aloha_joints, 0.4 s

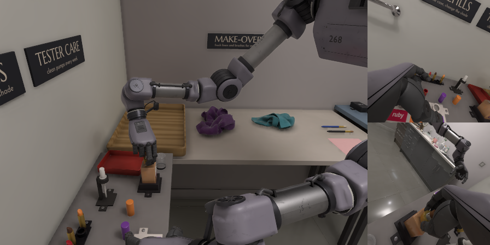R joints 33 14 63 49 -100 -93, 537 -298 115, 1 -1 -100, -3 100 -1, 21, tips 16 28 124, 22 64 125, 5 64 125, -12 43 56, -28 40 51. L joints 28 -6 64 51 -59 -1, 623 26 147, -11 -81 -58, -99 14 0, 54, tips 15 0 124, 25 -93 126, 5 -43 74, -11 -40 66, -27 -38 59. Torso joints 640. Base. Camera 710 364 574, -38 -82 -43, -91 41 2
[0.494, -0.102, 1.118, 0.883, -1.025, -0.023, 0.56, 0.015, 0.000, 0.124, 0.025, -0.093, 0.126, 0.005, -0.043, 0.074, -0.011, -0.040, 0.066, -0.027, -0.038, 0.059, 0.577, 0.250, 1.107, 0.852, -1.749, -1.620, 0.22, 0.016, 0.028, 0.124, 0.022, 0.064, 0.125, 0.005, 0.064, 0.125, -0.012, 0.043, 0.056, -0.028, 0.040, 0.051, 0.640, 0.000, 0.000, 0.000]

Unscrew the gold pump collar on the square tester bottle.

[0.495, -0.101, 1.118, 0.884, -1.027, -0.023, 0.56, 0.015, 0.000, 0.124, 0.025, -0.093, 0.126, 0.005, -0.043, 0.074, -0.011, -0.040, 0.066, -0.027, -0.038, 0.059, 0.737, 0.199, 0.830, 0.733, -1.869, -1.981, 0.07, 0.018, 0.059, 0.112, 0.021, 0.049, 0.120, 0.005, 0.049, 0.118, -0.012, 0.042, 0.056, -0.027, 0.040, 0.051, 0.639, 0.000, 0.000, 0.000]
